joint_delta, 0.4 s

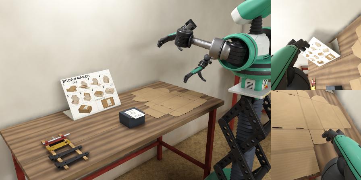R joints 48 53 -60 86 93 -53 -32, 494 -199 933, -14 11 -98, 62 79 0, 96, tips 15 -36 106, 21 130 107, 4 130 109, -13 131 104, -31 125 83. L joints 103 16 -88 83 51 -115 61, 534 100 1244, -8 51 -85, -95 -29 -9, 96, tips 15 37 106, 21 -130 107, 4 -130 108, -13 -131 104, -31 -124 85. Torso joints 381. Base. Camera -510 1436 1559, 68 -65 -34, -70 -72 -3

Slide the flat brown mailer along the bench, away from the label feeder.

R621391358447519494362500t500500500i500500500m500500500r500500500l500501500 Lt500500500i500500500m500500499r500500501l500500499 B500500500
